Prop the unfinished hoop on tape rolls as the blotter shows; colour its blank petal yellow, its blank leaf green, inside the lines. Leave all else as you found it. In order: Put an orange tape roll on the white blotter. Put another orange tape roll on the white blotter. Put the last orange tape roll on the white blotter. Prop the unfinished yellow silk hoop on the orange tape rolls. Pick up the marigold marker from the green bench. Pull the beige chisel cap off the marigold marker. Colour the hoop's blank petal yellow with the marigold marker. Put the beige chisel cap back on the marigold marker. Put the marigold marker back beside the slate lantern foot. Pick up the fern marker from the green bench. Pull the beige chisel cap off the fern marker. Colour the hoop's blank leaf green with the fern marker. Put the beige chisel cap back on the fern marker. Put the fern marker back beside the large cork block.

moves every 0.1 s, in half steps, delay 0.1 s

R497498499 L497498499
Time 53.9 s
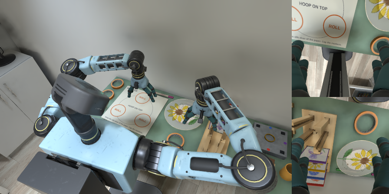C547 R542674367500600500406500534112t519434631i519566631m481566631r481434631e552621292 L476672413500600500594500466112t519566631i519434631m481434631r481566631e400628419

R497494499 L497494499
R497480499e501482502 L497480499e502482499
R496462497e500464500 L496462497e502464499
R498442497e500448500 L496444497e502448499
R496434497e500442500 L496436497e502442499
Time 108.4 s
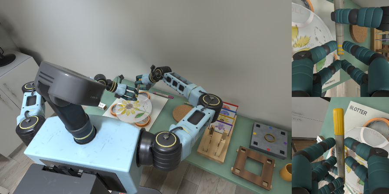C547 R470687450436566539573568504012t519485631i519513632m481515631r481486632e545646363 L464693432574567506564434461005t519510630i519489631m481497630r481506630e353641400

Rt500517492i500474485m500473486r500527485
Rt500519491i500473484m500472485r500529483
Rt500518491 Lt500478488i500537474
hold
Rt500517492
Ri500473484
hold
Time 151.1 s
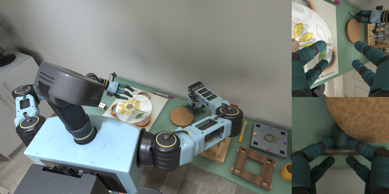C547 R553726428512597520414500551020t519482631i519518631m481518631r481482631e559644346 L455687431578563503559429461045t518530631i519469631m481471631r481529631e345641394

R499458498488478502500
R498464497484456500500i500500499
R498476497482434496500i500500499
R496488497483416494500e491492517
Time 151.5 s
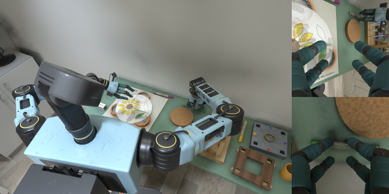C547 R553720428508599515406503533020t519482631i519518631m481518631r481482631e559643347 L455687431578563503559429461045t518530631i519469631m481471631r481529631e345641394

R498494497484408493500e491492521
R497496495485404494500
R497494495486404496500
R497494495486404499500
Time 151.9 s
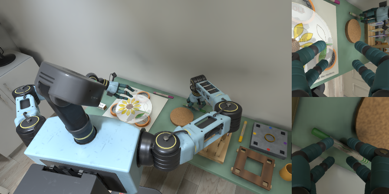C547 R553720427505599510402507482020t519482631i519518631m481518631r481482631e558641349 L455687431578563503559429461045t518530631i519469631m481471631r481529631e345641394

R497494495486404499500
R499496498487404501500
R501496502489406501500
R505496509491414500500
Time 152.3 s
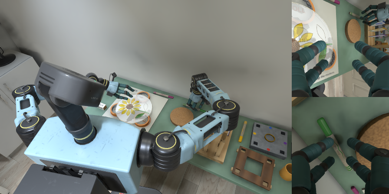C547 R553719427501600504424503435020t519482631i519518631m481518631r481482631e556642351 L455687431578563504559429461045t518530631i519469631m481471631r481529631e345641394

R508496514494430501500
R506496510496454500500
R504498507498476501500
hold
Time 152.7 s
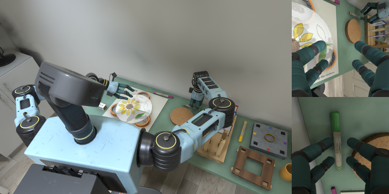C547 R554719429500600501448500414020t519482631i519518631m481518631r481482631e554642355 L455687431578563503559429461045t518530631i519469631m481471631r481529631e345641394

R499498498
hold
hold
R499516503
R501534506500502500500
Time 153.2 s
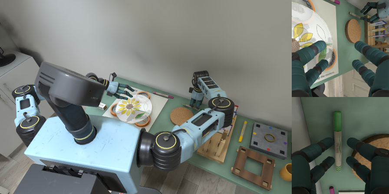C547 R554719429500600501449500414020t519482631i519518631m481518631r481482631e554643355 L455687431578563503559429461045t518530631i519469631m481471631r481529631e345641394

R501546506
R500546504
R498536501
R497528499
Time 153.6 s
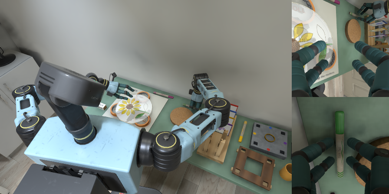C547 R554726430499600500449500414020t519482631i519518631m481518631r481482631e551646357 L455687431578563503559429461045t518530631i519469631m481471631r481529631e345641394

hold
R498508497
hold
Rt499500500
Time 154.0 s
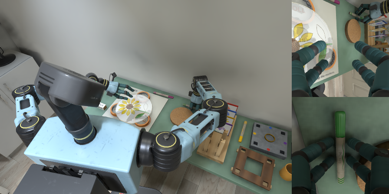C547 R554728431500600501449501414020t519482631i519518631m481518631r481482631e550647358 L455687431578563504559429461045t518530631i519469631m481471631r481529631e345641394

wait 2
Rt500505500i500496500m500495500r500505500
R499502498
R499500498t500505500m500495500r500505500
Rt500505500i500496500m500495500r500505500
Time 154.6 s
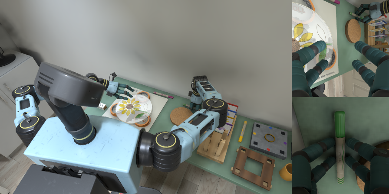C547 R554728431500600501449501414014t519485631i519515631m481515631r481485631e550647358 L455687431578563503559429461045t518530631i519469631m481471631r481529631e345641394

Rt500501500i500498501m500499500r500501500
R498502497t500503499i500495499m500494498r500505498
Rt500506497i500491496m500489495r500510495
R498500497i500490496r500511495
Ri500491496r500510496
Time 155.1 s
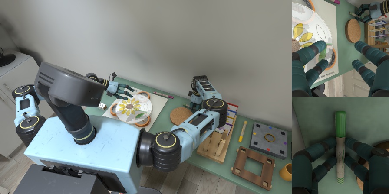C547 R554728430500600501449500414010t519487631i519514631m481513631r481487631e550647358 L455687431578563503559429461045t518530631i519469631m481471631r481529631e345641394

hold
hold
R499472498
R495444496 L502500499
R479412487500496500500 L503502498501498502500
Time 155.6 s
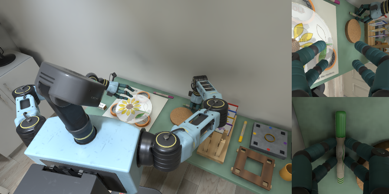C547 R554726431500600501449500414010t519487631i519514631m481513631r481487631e550647357 L455687431578563503559429461045t518530631i519469631m481471631r481529631e345641394

R458400478504490503500 L503502498
R433412483508472507500 L503502498
R416432497514454513500 L503500498501498502500
R408452512517438518500
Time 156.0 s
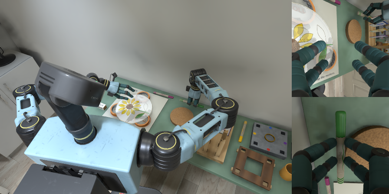C547 R545711428497600504459503409010t519487631i519514631m481513631r481487631e556640351 L456687431577563504560430461045t518530631i519469631m481471631r481529631e345641395

R405462523521432521500 L502502499
R405468526522428520500 L502502499
R405468526526430518500 L503502498501498502500
R406468525529430516500
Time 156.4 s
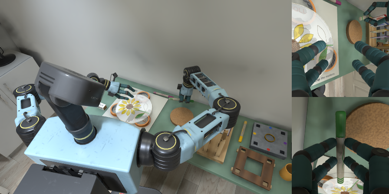C547 R530706433483598512495511401010t519487631i519514631m481513631r481487631e556640352 L456688431577564505561430461045t518530631i519469631m481471631r481529631e346641395

R406468525532432516500 L503502496
R406470525534432515500
R406470528535432513500 L502502499
R406468528538434511500e486506517 L502502499499500503500
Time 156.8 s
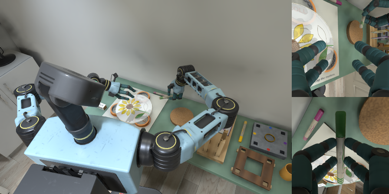C547 R517701436471594519526527407010t519487631i519514631m481513631r481487631e555641353 L457688431576564506561431461045t518530631i519469631m481471631r481529631e346641396

R407470527542436509500e486506517
R406468525543438508500 L503500498501498502500
R406470525545438507500 L503500498501498502500
R406468525547440506500 L503500498
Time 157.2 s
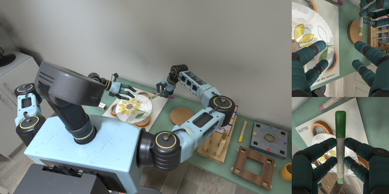C547 R500696442457586527557549434010t519487631i519514631m481513631r481487631e553642356 L457688431575565506562432462045t518530631i519469631m481471631r481529631e347641396

R406470528550440504500 L503500498
R407470527552444503500
R407470527554446502500 L503502498501498502500
R411470525554450502500
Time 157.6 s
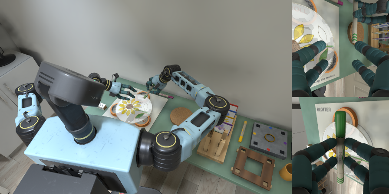C547 R484691447446577534572564471010t519487631i519514631m481513631r481487631e549645359 L458689431575566506563432462045t518530631i519469631m481471631r481529631e348640396

R419474523549454502500 L503502498
R436478517539464501500
R456486511528474500500
R475490505 L501500497
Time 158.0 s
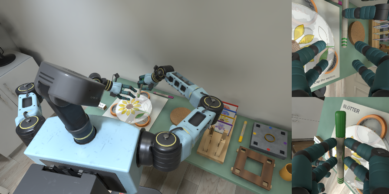C547 R473687450437568538574567503010t519487631i519514631m481513631r481487631e545648362 L458689432575566507563433462045t518530631i519469631m481471631r481529631e348640397

hold
hold
R499498498503500501500
hold
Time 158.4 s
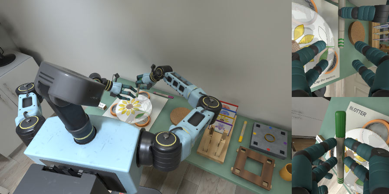C547 R471687450436567538574567507010t519487631i519514631m481513631r481487631e545649363 L458689431575566507563433462045t518530631i519469631m481471631r481529631e348640397

hold
R501500497500500500500
L503502498501500502500t501494499i500505500m500505500r500496500
L510506497
L517512497501502502500t500495500r500496500
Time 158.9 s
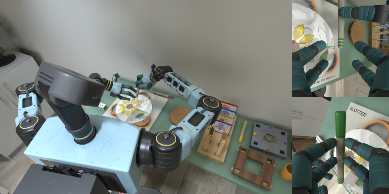C547 R471687450436566538574567508010t519487631i519514631m481513631r481487631e545649362 L459689431574566507564433462040t519527631i519471631m481472631r481528631e349640397

L524518498t500496500i500505500m500505500r500496500
L527520499503504501500t500496500m500504500r500496500
L525520500t500495500i500504500m500504500r500496500
L520514498t500496500i500504500m500504500r500496500
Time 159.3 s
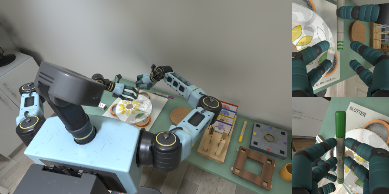C547 R471687450436566538574567507010t519487631i519514631m481513631r481487631e545649362 L462692432574567507564433461029t519522631i519476631m481478631r481523631e352642399

Lt500496500i500504500m500504500r500496500
Lt500496500i500504500m500504500r500496500
Lt500496500i500504500m500504500r500496500
Lt500496500i500504500m500504500r500496500
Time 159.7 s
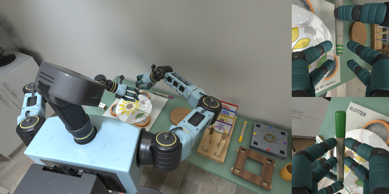C547 R471687450436566538574567507010t519487631i519514631m481513631r481487631e545649362 L464694432574567507563434460020t519517631i519481631m481482631r481519631e354642400

Lt500496500i500504500m500504500r500496500
Lt500496500i500504500m500504500r500499500
Lt500496500i500504500m500504500r500502500
Lt500496500i500504500m500504500
Lt500499500i500501500m500501500r500499500
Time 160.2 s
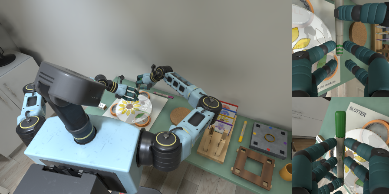C547 R471687450436566538574567507010t519487631i519514631m481513631r481487631e545649362 L464694432574567507563434460009t519511631i519485631m481488631r481517631e354642400

Lt500491496i500515494m500513494r500484495
Lt500482490i500528484m500526485r500470486
Lt500476485i500536476m500532477r500466478
Lt500478486m500526481r500473481
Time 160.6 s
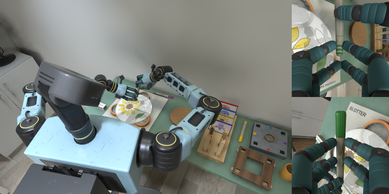C547 R471687450436566538574567507010t519487631i519514631m481513631r481487631e545649362 L464694432574567507563434460005t519509630i519487630m481496627r481507628e354642400

Lt500477487i500536476m500527481r500472481
Lr500473481
Rt500504499i500493498m500493498r500507498
Rt500501499i500498499m500498499r500502499
R498498497t500499500i500501500m500501500r500499500
R494500494503502501500t500497500i500503500m500503500r500497500
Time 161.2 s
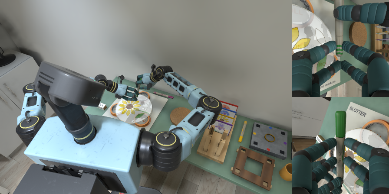C547 R471687450436566538574567507012t519486631i519514631m481514631r481486631e545649362 L464694432574567507563434460005t519509630i519487630m481497627r481506628e354642400

R492502491503504501500t500495500i500505500m500505500r500495500
R492502491t500495500i500506500m500506500r500495500
Rt500496500i500503500m500504500
hold
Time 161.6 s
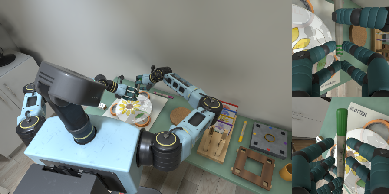C547 R471687450436566540574567507022t519481631i519519631m481519631r481481631e545649362 L464694432574567507563434460005t519509630i519487630m481497627r481506628e354642400

hold
hold
R499500498498502501500t500504500i500496500m500495500r500506500
R500502500497502502500
R500502500495502503500t500504500i500496500m500495500
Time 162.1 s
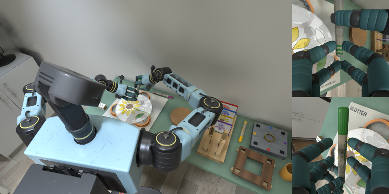C547 R470687450436566540573568506019t519483631i519517631m481517631r481484631e545649362 L464694432574567507563434460005t519509630i519487630m481497627r481506628e354642400

R500500500497502502500t500504500i500496500m500495500r500506500
Rt500504500i500496500m500495500r500506500
Rt500504500i500496500m500500499r500501500
Rt500503499i500496499m500494498r500506498
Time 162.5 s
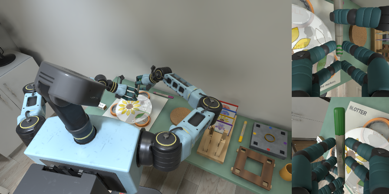C547 R470688450436566539573568504013t519486631i519515631m481515632r481487632e545649362 L464694432574567507564434460005t519509630i519487630m481497627r481506628e354642400

Rt500509496i500485493m500482492r500517492
Rt500516492i500475487m500473486r500527485
Rt500517491i500473485m500471484r500529483
hold
